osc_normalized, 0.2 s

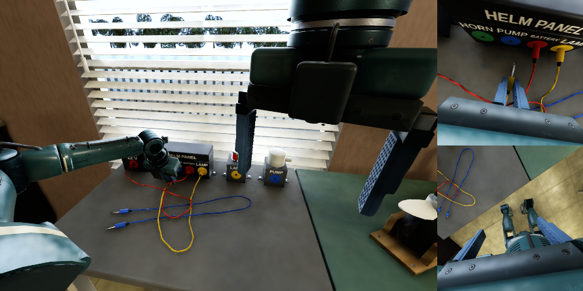R 284 49 369, 0 0 -100, 0 -100 0, 110. L 498 474 48, 34 9 -94, 25 -97 0, 13. Base. Camera 108 45 491, 77 44 -47, 50 -87 0

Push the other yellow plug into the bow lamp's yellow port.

[0.000, 0.000, 0.000, 0.000, 0.000, 0.000, -1.00, 0.049, -0.116, 0.156, 0.001, 0.000, 0.023, 1.00, 0.000, 0.000, 0.000]
